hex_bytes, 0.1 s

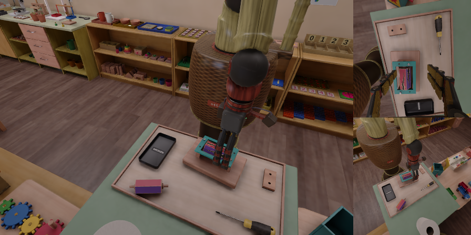R 154 474 393, 0 100 -1, -51 -1 -86, 91. Camera 1312, 0 65 76, 100 0 0

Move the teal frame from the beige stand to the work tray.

7847A57E780080280D42E
